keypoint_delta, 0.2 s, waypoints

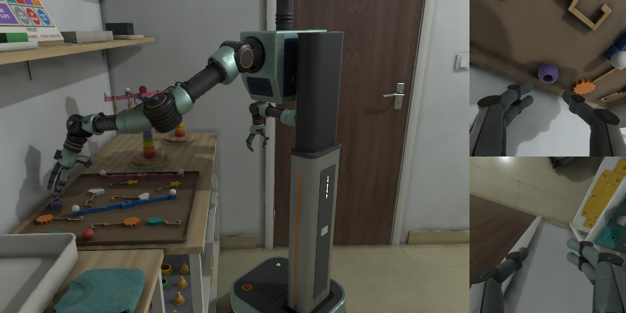R 116 625 1958, 1 99 17, -93 7 -37, 59, tips 0 -39 146, 12 37 147, -12 38 146. L -622 499 1138, -42 87 -26, 52 0 -86, 45, tips 0 32 146, 12 -31 147, -12 -30 147. Base. Camera 1390, -1 33 94, 100 2 0

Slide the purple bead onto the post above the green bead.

R500500500504500502496501498t500500500i500500500m500500500 L501514500501499495496499503t500500500i500500500m500500500 B500500500
